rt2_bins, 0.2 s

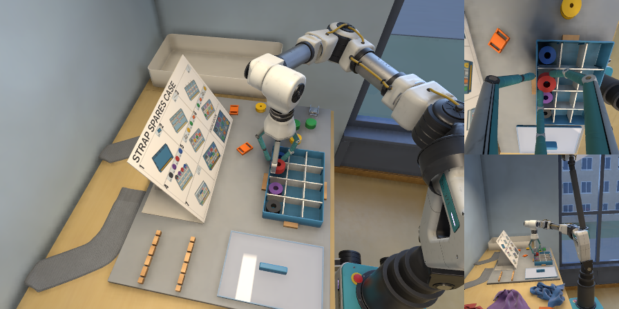R 459 -200 78, 0 0 -100, -87 50 0, 39, tips 0 -23 198, 25 11 199, -25 11 199. Base. Camera 464 353 816, 14 -60 -79, -98 -18 -3

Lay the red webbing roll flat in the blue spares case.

0 128 128 126 128 128 128 220 128 128 128 128 128 128 128 128 128 128 128 128
